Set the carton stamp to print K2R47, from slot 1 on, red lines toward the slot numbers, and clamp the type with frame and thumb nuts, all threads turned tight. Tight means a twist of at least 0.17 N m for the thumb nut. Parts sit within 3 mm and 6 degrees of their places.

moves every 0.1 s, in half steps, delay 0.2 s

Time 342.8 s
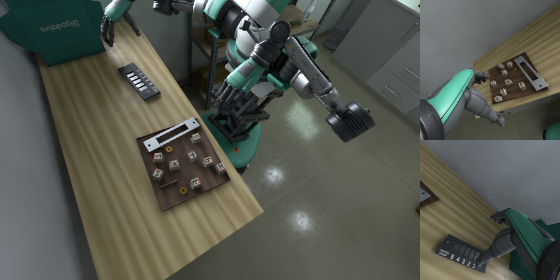C560 R427626432500600501423500436096t515488623i521606624m504606625r487607622l472604602e456630513 L530621359500600500577500564096t515512623i521394624m504394625r487393622l472396602e613610333

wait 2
Ri501500500r500489501l500498501
Ri502500500m501500500r500458494l502476507
Ri502500500m502500500r502437467l506446496
Rm502500500r503450448l507439468
Rl505462455
Rl501489465
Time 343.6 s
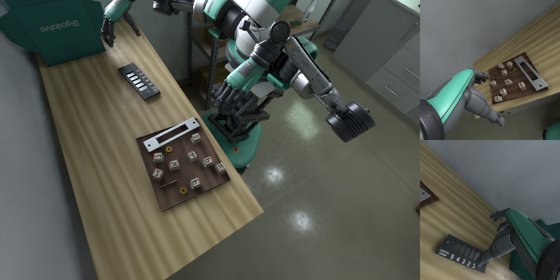C560 R427626432500600501423500436096t515488623i523605624m505606625r488562613l474576609e456630513 L530621359500600500577500564096t515512623i521394624m504394625r487393622l472396602e613610333

Rl500500486
Ri500498501r500500495l500501494
R503504495500506500500t500506501i500491501m500494500 L507504492
R507512489500516500500t500511501i500486501m500488500 L516514482
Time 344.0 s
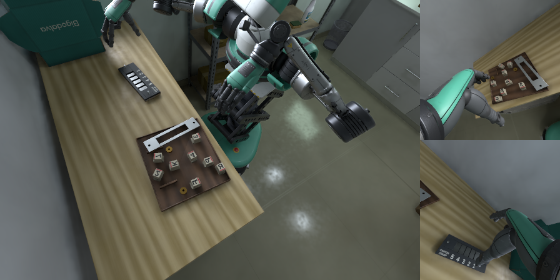C560 R427626432499600501423500436096t515488623i523606624m506606625r490540571l478538563e456630513 L530621359500600500577500564096t515512623i521394624m504394625r487393622l472396602e613610333

R510516484500530500500t500511501i501488500m500488500 L530526467
R512518480500546500500t500512500i501490500m500488500e491486476 L543536451
R514520479500556500500t500513500i500489500m500488500e490468475 L553546438
R514522479500562500500t500512500i500488500m500488500e489472463 L561552429
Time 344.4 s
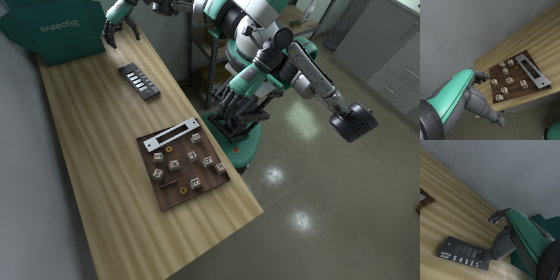C560 R429629430500600501416500446081t515498624i523592626m506596625r490540566l478539560e455630511 L533624355500600500577500564096t515512623i521394624m504394625r487393622l472396602e620613335

R514522479500564500500t500513500i500489500m500488500e489468453 L563554428
R514522476500564500500t500511500i500495500m500489500e493436462 L563552428
R514522479502564499500t500504500i500495500m500495500e501404469 L563554428500502500500
R512522480502566499500t500502500m500496500e508398461 L563554428
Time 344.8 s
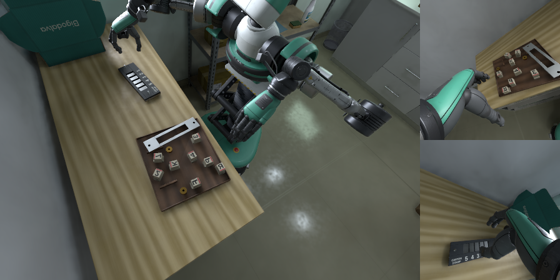C560 R432633425500600500401500488052t515512624i524578626m506581625r490540566l478539560e453624504 L546635340500600500577500564096t515512623i521394624m504394625r487393622l472396602e643620347

R512522480500566500500t500499500i500499500m500499500e514408450 L560552430e548512561
R514522479500566500500t501510499i499495499m500494499r500501498l500500498e518420442 L555548437e531510547
R512524480500568500500t500501500i500499500m500499500r500501500l500500499e521434436 L543538448e520508532
R511522479500568500500t500507499i500496499m500496499r500500499e522448431 L532526462
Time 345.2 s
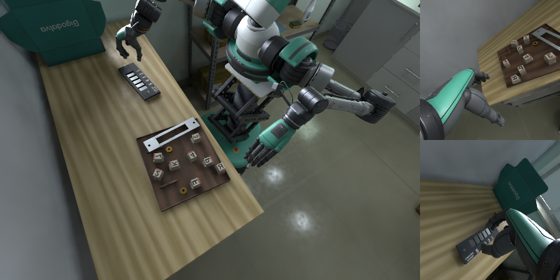C560 R435638420500600501407500536041t515518624i524574626m506574625r490540566l478539560e454604495 L559647324500600500578500563096t515512623i521394624m504394625r487393622l472396602e656623362

R513524477500566500500t499498500i500502500m500502500r500500501e524460430 L520516480
R513522477500566500500i500502500e524470430 L507506492
R514522479500566500500e523480436
R514522479499566498500e520492438
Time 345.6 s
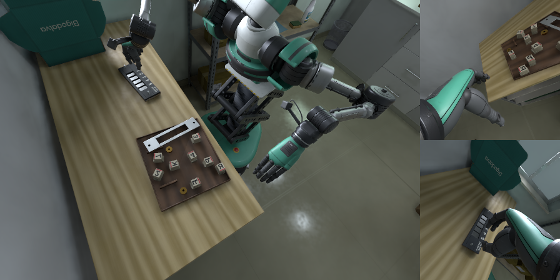C560 R437644415500600500436500577032t515523624i523571625m506571625r490540566l478539559e459592480 L567653316500600500578500563096t515512623i521394624m504394625r487393622l472396602e659624368

R514524479499564498500e518500442
R514524479500564500500e518504448
R514522479500566500500e514510450
R514522479500566500500e511516456
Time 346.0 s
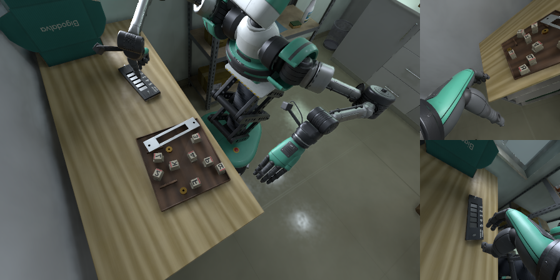C560 R440649411500600500481500598037t515521624i523573625m506573625r490540566l478539559e464589466 L567654316500600500577500563096t515512623i521394624m504394625r487393622l472396602e659624368

R513522477499564498500e506522462
R513524477499564498500
R514524479500566500500
R514522479500566500500
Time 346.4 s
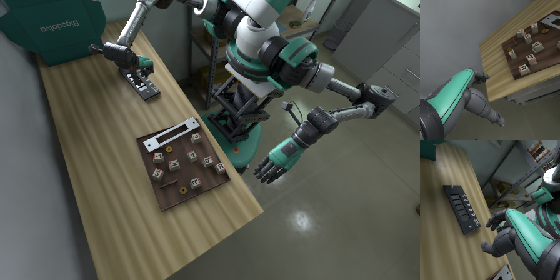C560 R443654406500600500530500595037t515521624i523573625m506573625r490540566l478539559e466593457 L567654316500600500577500563096t515512623i521394624m504394625r487393622l472396602e659624368

R514520479499566498500
R514522479499566498500
R512522480500562500500
R511520481500558500500
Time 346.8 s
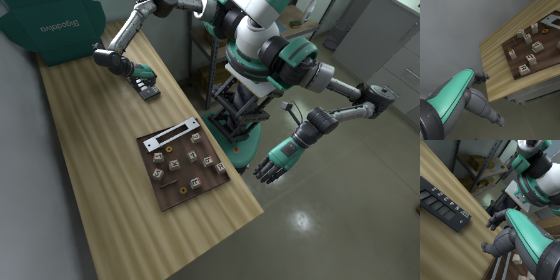C560 R446659401500600500573500569037t515521624i523573625m506573625r490540566l478539559e465599454 L567654316500600500577500563096t515512623i521394624m504394625r487393622l472396602e659624368

R510518484499548498500
R510516484499534498500
R509512488500518500500
R503506495500508500500
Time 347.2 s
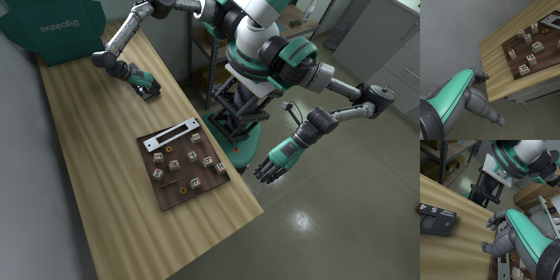C560 R449664397500600500595500532037t515521624i523573625m506573625r490540566l478539559e462602457 L567654316500600500577500563096t515512623i521394624m504394625r487393622l472396602e659624368

hold
hold
B500501500
B502506501
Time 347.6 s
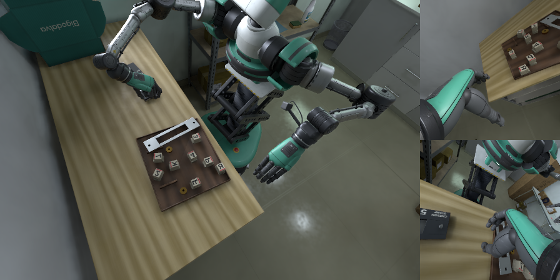C560 R450665395500600500597500523037t515521624i523573625m506573625r490540566l478539559e462602458 L567654315500600500577500563096t515512623i521394624m504394625r487393622l472396602e659624368

B506517504
B511530506
B514542508
B517550510
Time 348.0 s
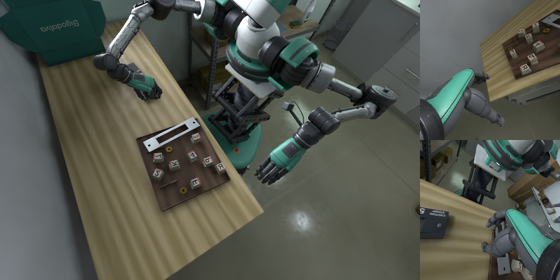C560 R451665392500600499597500524037t515521624i523573625m506573625r490540566l478539559e463602454 L568653314501600499577500564096t515512623i521394624m504394625r487393622l472396602e661624365

L503502495501500502500 B519556511
B520559511
B519559512
B518556512
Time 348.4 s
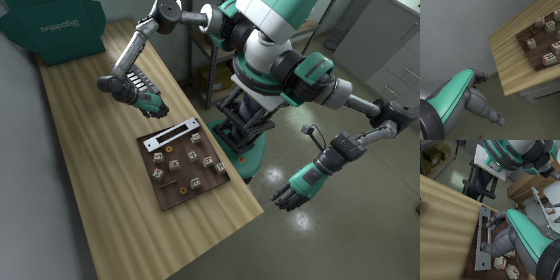C560 R461665367500600500596500527037t515521624i523573625m506573625r490540566l478539559e471602430 L581653292500600500575500566096t515512623i521394624m504394625r487393622l472396602e671624347

B517551510
B515543508
B511533507
B507522505
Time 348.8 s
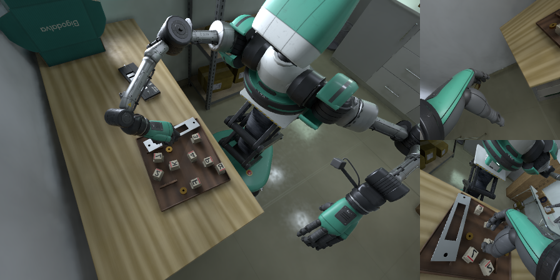C560 R474665339500600500595500530037t515521624i523573625m506573625r490540566l478539559e481602403 L596654267500600500573500568096t515512623i521394624m504394625r487393622l472396602e684624326

B503510502
hold
hold
hold
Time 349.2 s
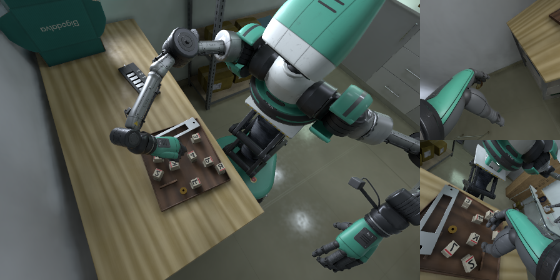C560 R480665327500600501595500531037t515521624i523573625m506573625r490540566l478539559e486602391 L603654257500600500572500569096t515512623i521394624m504394625r487393622l472396602e690624317

hold
hold
hold
L500498503
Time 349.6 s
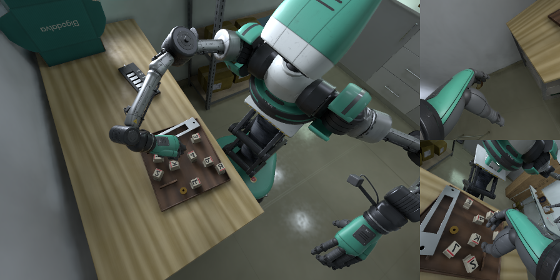C560 R479665328500600500595500531037t515521624i523573625m506573625r490540566l478539559e486602392 L602653258500600500572500569096t515512623i521394624m504394625r487393622l472396602e690624318

hold
hold
R503512500
R506528501
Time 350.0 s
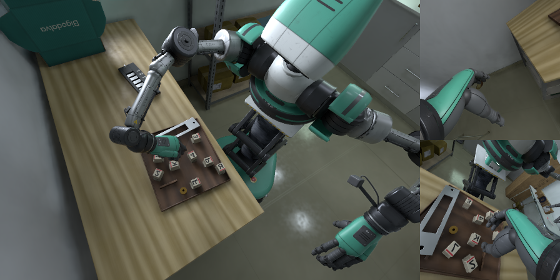C560 R479665328500600500595500531037t515521624i523573625m506573625r490540566l478539559e486602391 L602653258500600500572500569096t515512623i521394624m504394625r487393622l472396602e690624318

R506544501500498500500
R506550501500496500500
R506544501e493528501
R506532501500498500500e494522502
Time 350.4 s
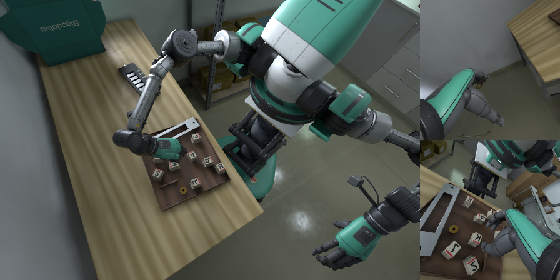C560 R480671328500600500595500532037t515521624i523573625m506573625r490540566l478539559e485604391 L602653258500600500572500569096t515512623i521394624m504394625r487393622l472396602e690624318

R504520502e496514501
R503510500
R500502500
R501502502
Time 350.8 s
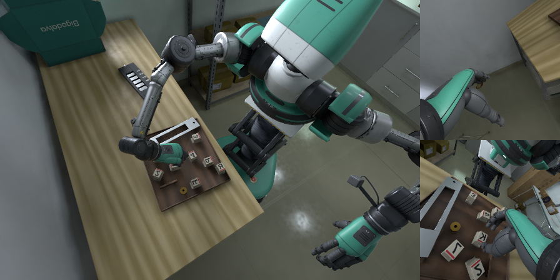C560 R481679328500600500594500534037t515521624i523573625m506573625r490540566l478539559e484609391 L602654258500600500572500569096t515512623i521394624m504394625r487393622l472396602e690624318

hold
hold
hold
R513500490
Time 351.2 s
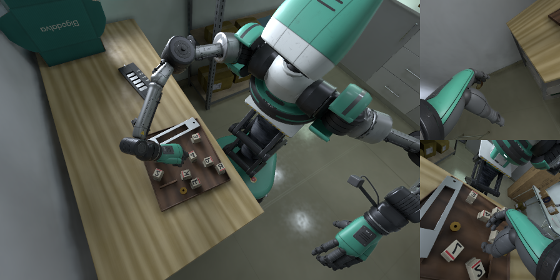C560 R481679328500600500594500534037t515521624i523573625m506573625r490540566l478539559e484609391 L602653258500600500572500569096t515512623i521394624m504394625r487393622l472396602e690624318

R527500479
R542500469
R550498463500502500500
R545498467
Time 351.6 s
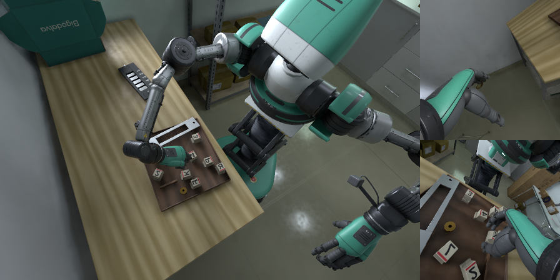C560 R485680325500600500594500534037t515521624i523573625m506573625r490540566l478539559e485610389 L602653258500600500572500569096t515512623i521394624m504394625r487393622l472396602e690624318

R533498477
R517500486e503510495
R509500493e499512498
hold
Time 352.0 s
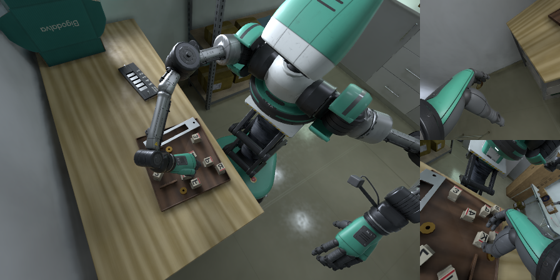C560 R494679319500600500594500533037t515521624i523573625m506573625r490540566l478539559e488610385 L602653258500600500572500569096t515512623i521394624m504394625r487393622l472396602e690624318

hold
hold
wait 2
R500514500
R499530498
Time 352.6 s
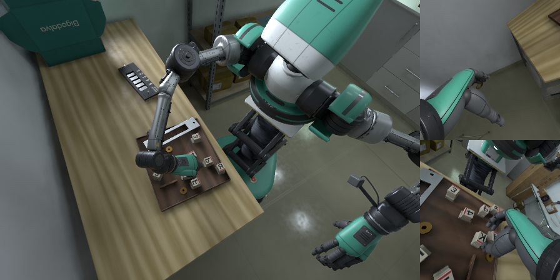C560 R494679318500600500594500533037t515521624i523573625m506573625r490540566l478539559e488612384 L602653258500600500572500569096t515512623i521394624m504394625r487393622l472396602e690624318

R499538498
R500538500t500502500i500498500m500498500
R500528500t500508500i500492500m500492500
R498516501t500505500i500494500m500495500
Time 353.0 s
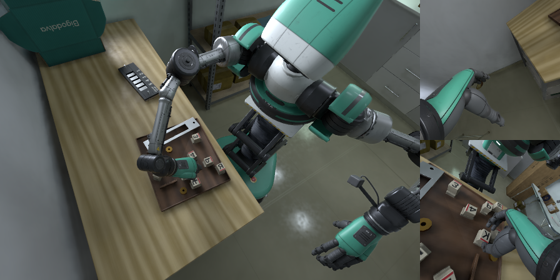C560 R494686318500600500594500533037t515521624i523573625m506573625r490540566l478539559e488615383 L602654258500600500572500569096t515512623i521394624m504394625r487393622l472396602e690624318

R498506501t501506499i500498499m500498499r500500499
R500504500t501513497i499496499m500496498r500500497l501501498
Rt502520494i499492498m500492497
Rr500500497l501501497
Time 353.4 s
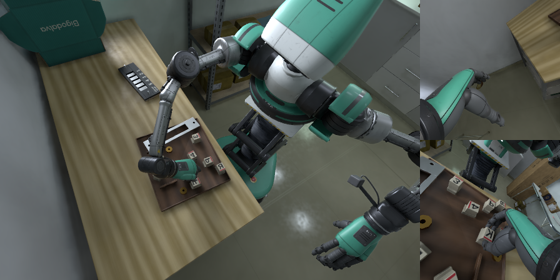C560 R494689318500600500594500533028t515525624i524569625m506569625r490540566l478539559e488617383 L602653258500600500572500569096t515512623i521394624m504394625r487393622l472396602e690624318

Rt502519495i499490498m500491498r500500497
Rr500500497l500500498
R500498500r500500497l500500498
R498480501m499491497r500500497l500500498
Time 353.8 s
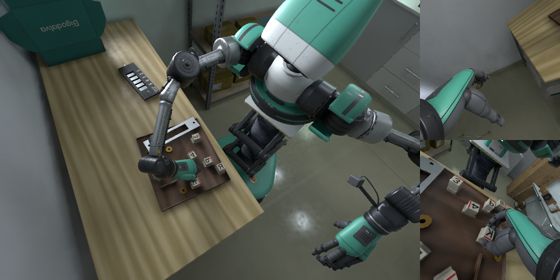C560 R494689318500600500594500533026t515527624i523568625m506568625r490540562l479540556e488617383 L602653258500600500572500569096t515512623i521394624m504394625r487393622l472396602e690624318

R498456504
R489430519500502500500t501518494r500501497l500501498
R478418540500508500500
R459434571500528500500
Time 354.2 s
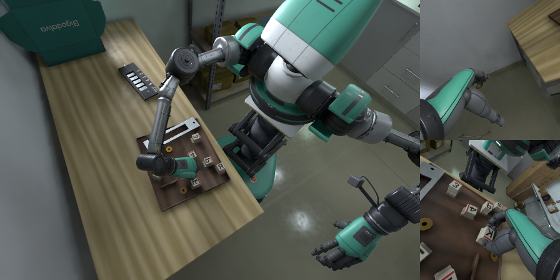C560 R494683318500600500594500533026t515527624i523568625m506568625r490540559l479540553e488614384 L602654258500600500572500569096t515512623i521394624m504394625r487393622l472396602e690624318

R443460596500550500500r499501499l500501499e450454631
R436482609502562499500
R434494610500568497500
R434500610500568497500t501518495i499490497r500501499e481518660
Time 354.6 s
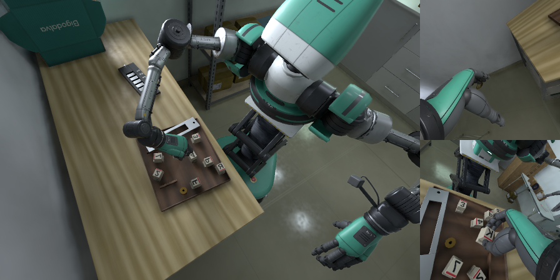C560 R484671335499600500600501507026t515527624i523568625m506568625r490542557l478542552e480604403 L602654258500600500572500569096t515512623i521394624m504394625r487393622l472396602e690624318

R434500610502568499500e497536658
R434500610502568499500e515542651
R434500610500568500500e530546642
R433498609500568500500e543552629
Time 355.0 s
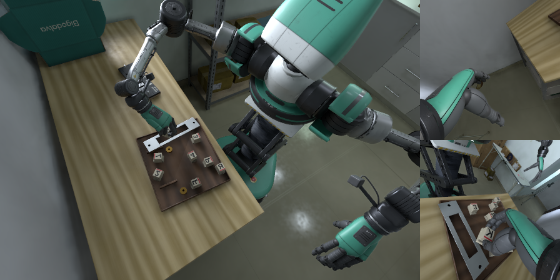C560 R470671359500600500590500456026t515527624i523568625m506568625r490543556l478542551e476606438 L602653258500600500572500569096t515512623i521394624m504394625r487393622l472396602e690624318

R434498610502568499500
R434500610502568499500
R434500610503568500500
R434500610503568500500
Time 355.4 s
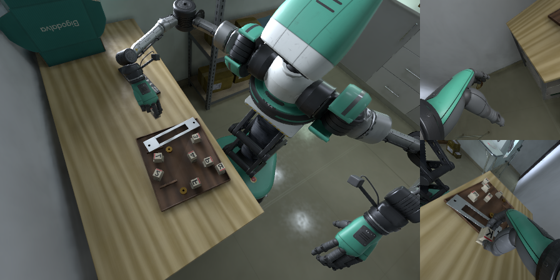C560 R455670383500600499556499417026t515527624i523568625m506568625r490543556l478542551e485618467 L602653258500600500572500569096t515512623i521394624m504394625r487393622l472396602e690624318

R431500610502568499500
R431500610502568499500
R432500612503568500500
R434500610501568502500e545526528
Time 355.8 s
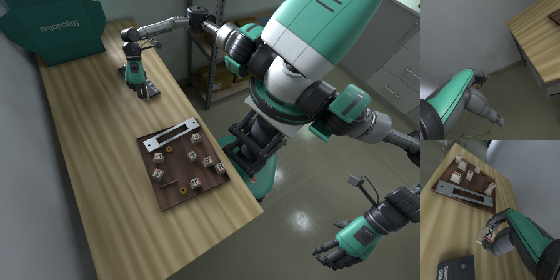C560 R441670407501600499508499400026t515527624i523568625m506568625r490543556l478542551e498629482 L602653258500600500572500569096t515512623i521394624m504394625r487393622l472396602e690624318

R433500609501568502500e536524520
R431498610502568499500e525514513
R431500610502568499500e521506511
R435504602501558502500e513500507
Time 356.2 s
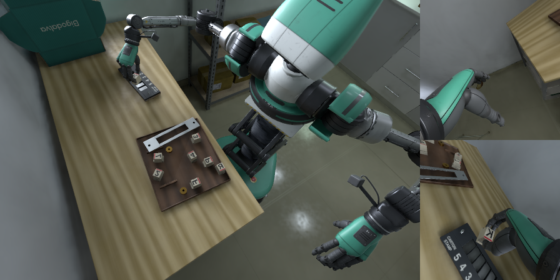C560 R427671431500600499457500410026t515527624i523568625m506568625r490543556l478542551e508635489 L602653258500600500572500569096t515512623i521394624m504394625r487393622l472396602e690624318

R445510592503544500500e504498502
R458514566503526500500e492498496
R472520539e491500495
R486520518e496496498
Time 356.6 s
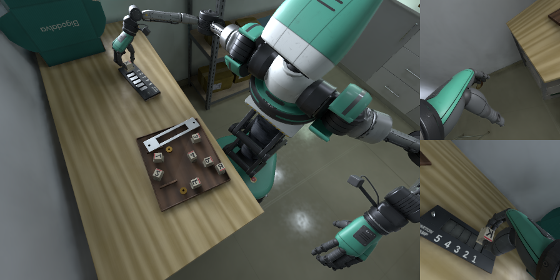C560 R414672452501600499426500433026t515527624i523568625m506568625r490543556l478542551e511636490 L602653258500600500572500569096t515512623i521394624m504394625r487393622l472396602e690624318

R495516504e500498500
R499510498501500502500
hold
R500502500
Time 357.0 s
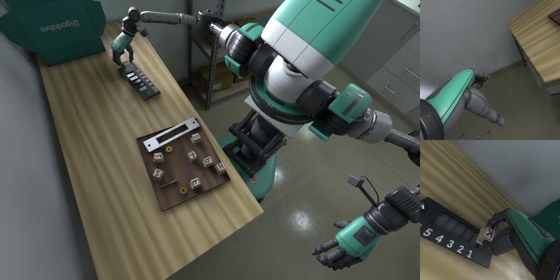C560 R412676456500600500425500434026t515527624i523568625m506568625r490543556l478542551e510636490 L602654258500600500572500569096t515512623i521394624m504394625r487393622l472396602e690624318

hold
hold
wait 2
R504512499
R507524499500502500500
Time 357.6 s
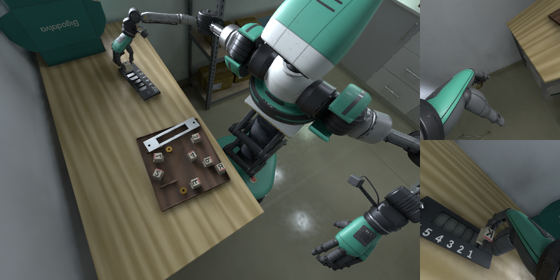C560 R412677456500600500425500434026t515527624i523568625m506568625r490543556l478542551e510636490 L602653258500600500572500569096t515512623i521394624m504394625r487393622l472396602e690624318

R506530501
R503528500
R500520500
R500512500
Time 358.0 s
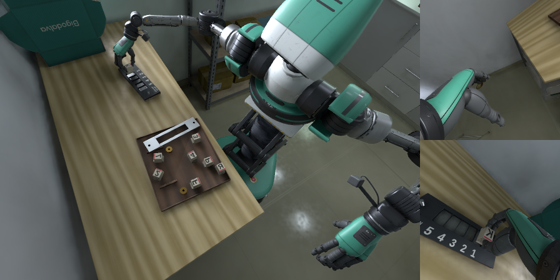C560 R413681456500600500424500435026t515527624i523568625m506568625r490543556l478542551e511637490 L602653258500600500572500569096t515512623i521394624m504394625r487393622l472396602e690624318

R500508500
R500510500
R500510500
R500508500
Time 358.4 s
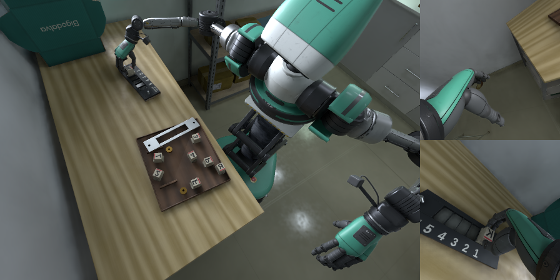C560 R413685456500600500424500435026t515527624i523568625m506568625r490543556l478542551e511637490 L602653258500600500572500569096t515512623i521394624m504394625r487393622l472396602e690624318

R500506500
R500504500
hold
R500500500
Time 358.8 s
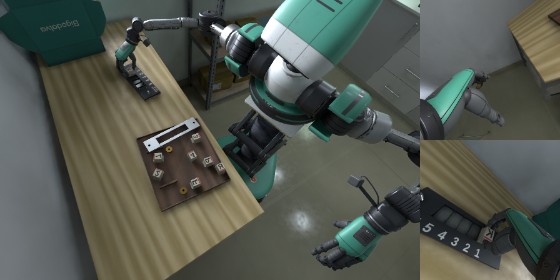C560 R413687456500600500424500435026t515527624i523568625m506568625r490543556l478542551e511637490 L602653258500600500572500569096t515512623i521394624m504394625r487393622l472396602e690624318

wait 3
Rt501510498i500496499m500495499
Rt500501500i500499500m500499500
Rt500499500i500501500m500501500
Rt500499500i500502500m500502500
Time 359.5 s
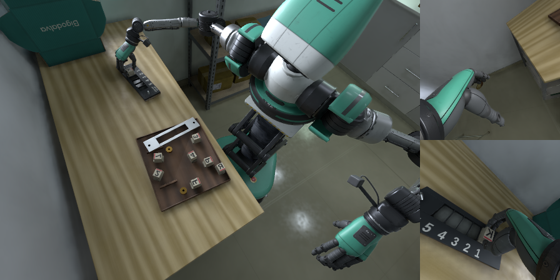C560 R413687456500600500424500435026t515527624i523568625m506568625r490543556l478542551e511637490 L602653258500600500572500569096t515512623i521394624m504394625r487393622l472396602e690624318

Rt500499500i500502500m500502500
Rt500498500i500503500m500503500
Rt500497500
Rt500497500r500499502l500499502
Rr500499504
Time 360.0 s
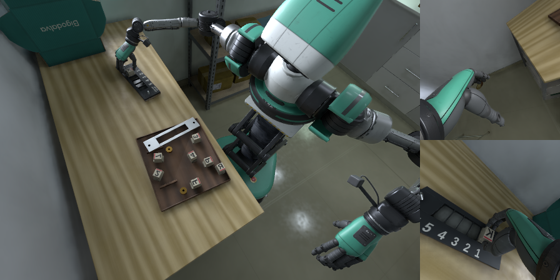C560 R413687456500600500424500435033t514524624i524571625m506572625r490543556l478542551e511637490 L602653258500600500572500569096t515512623i521394624m504394625r487393622l472396602e690624318

Rt501498500i500501500m500501500r500497505l501498505
R500488500r500499506l500499504
R500470500l500500503e499504498
R503444495r500501503l500500502
